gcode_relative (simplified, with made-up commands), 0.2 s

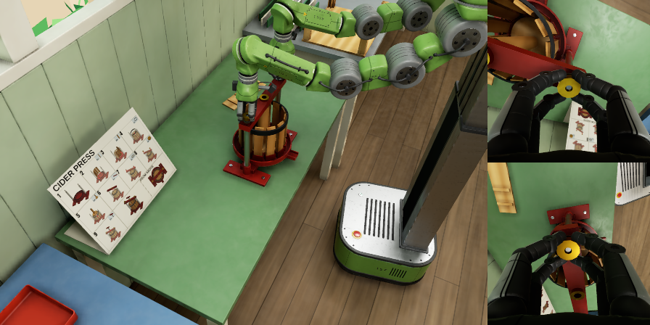R 592 42 297, 0 0 -100, -94 34 0, 6, tips 20 -11 146, 18 12 146, -18 8 145, -18 -10 145. L 649 305 297, 0 0 -100, -10 100 0, 6, tips 19 11 145, 18 -11 145, -18 -10 145, -18 11 145. Base. Camera 386 1352 1228, 17 -66 -73, -97 -26 0

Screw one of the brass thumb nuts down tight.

T1 G91 G1 X0.3 Y-0.6 Z-0.5 A0.0 B-0.1 C-22.2 S3.9
T1 M100 (thumb) 0.0 -0.9 0.2
T1 M100 (index) 0.0 1.2 0.2
T1 M100 (middle) 0.0 2.3 0.3
T1 M100 (ring) 0.0 -2.6 1.5
T2 G91 G1 X-0.1 Y-0.4 Z-0.1 A-0.1 B-0.1 C-24.1 S0.0
T2 M100 (thumb) 0.0 1.1 1.0
T2 M100 (index) 0.0 -2.0 2.0
T2 M100 (middle) 0.0 -1.9 2.0
T2 M100 (ring) 0.0 2.2 2.0
